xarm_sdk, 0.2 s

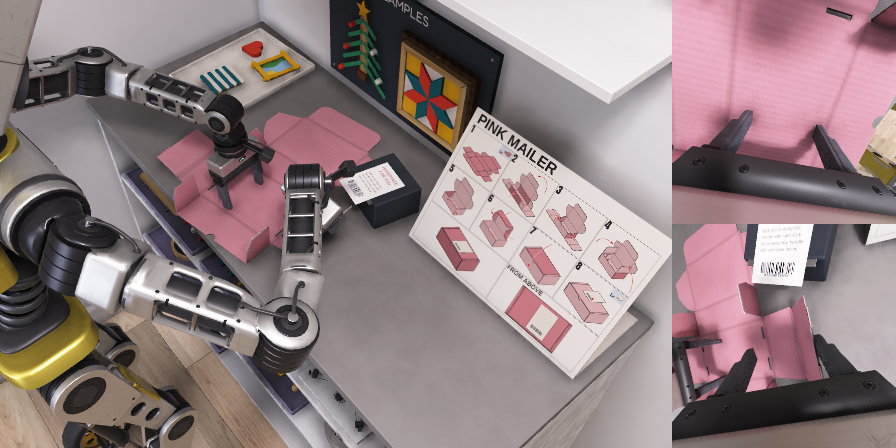R 481 -220 90, 35 28 -89, 8 -96 -27, 79. L 456 -13 15, 1 -8 -100, -100 -9 0, 84. Base. Camera -92 -868 1090, 45 46 -77, 71 -70 -1
right.set_servo_cartesian([481.3, -220.1, 90.0, -163.2, -21.1, -1.2])
right.set_gripper_position(614)
left.set_servo_cartesian([456.1, -13.5, 15.3, -180.0, -4.7, -84.7])
left.set_gripper_position(651)
base.move(0.0, 0.0, 0.0)

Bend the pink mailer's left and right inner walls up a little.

right.set_servo_cartesian([480.5, -197.3, 105.8, -160.1, -20.5, -2.2])
right.set_gripper_position(612)
left.set_servo_cartesian([456.1, -13.3, 0.6, -180.0, -5.0, -84.7])
left.set_gripper_position(654)
base.move(0.0, -0.1, 0.0)
